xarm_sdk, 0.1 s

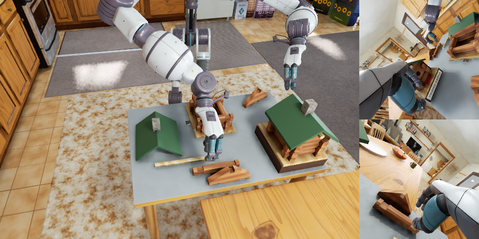R 906 60 108, 28 -8 -96, 94 21 26, 32, tips 21 32 154, 30 84 154, 6 84 154. L 555 443 173, 31 14 -94, -89 38 -24, 36, tips 22 -30 153, 30 -86 154, 5 -86 154. Base. Camera 1473 -38 823, -72 -2 -69, -2 100 0
right.set_servo_cartesian([906.0, 60.1, 107.8, 165.0, 7.7, 100.4])
right.set_gripper_position(230)
right.move_thumb(20.9, 31.5, 153.5)
right.move_index(30.3, 84.5, 154.4)
right.move_middle(6.2, 83.7, 154.5)
left.set_servo_cartesian([555.0, 442.6, 172.9, -165.9, 14.3, -109.7])
left.set_gripper_position(256)
left.move_thumb(21.6, -29.9, 153.4)
left.move_index(29.6, -86.0, 154.3)
left.move_middle(5.3, -86.2, 153.9)
base.move(0.0, 0.0, 0.0)

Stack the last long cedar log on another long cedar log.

right.set_servo_cartesian([913.1, 61.5, 82.8, 164.5, 7.8, 102.3])
right.set_gripper_position(227)
right.move_thumb(21.1, 31.5, 153.6)
right.move_index(30.3, 83.9, 154.4)
left.set_servo_cartesian([555.2, 442.4, 173.2, -165.8, 14.3, -109.7])
left.set_gripper_position(257)
left.move_thumb(21.8, -29.9, 153.5)
left.move_index(29.6, -86.7, 154.3)
left.move_middle(5.3, -86.1, 153.9)
